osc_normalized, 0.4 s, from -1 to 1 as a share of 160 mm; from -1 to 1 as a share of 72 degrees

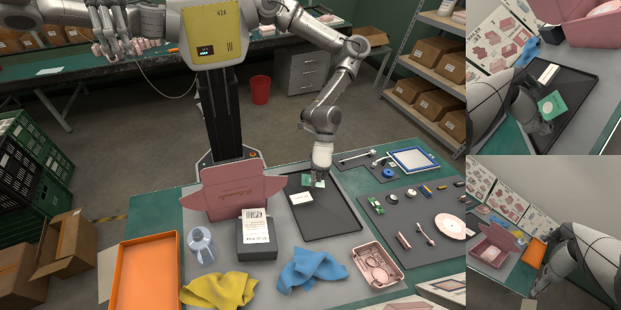R 510 -236 560, 0 0 -100, 100 0 0, 104, tips 9 -10 133, 25 112 135, 7 113 135, -11 113 131. L 627 257 31, 0 0 -100, -91 41 0, 46, tips 12 -8 133, 16 -93 135, 7 -47 81, -11 -44 72. Base. Camera 1095 -90 733, -69 7 -72, 20 98 -9

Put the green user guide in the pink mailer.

[0.000, 0.000, 0.000, 0.000, 0.000, 0.000, -1.00, 0.000, 0.000, 0.000, 0.000, 0.000, 0.000, 0.000, 0.000, 0.000, 0.000, 0.000, 0.000, -0.001, 0.002, -0.052, 0.000, 0.000, 0.000, 0.12, 0.000, 0.000, 0.000, 0.000, 0.000, 0.000, 0.000, 0.000, 0.000, 0.000, 0.000, 0.000, 0.000, 0.000, 0.000]
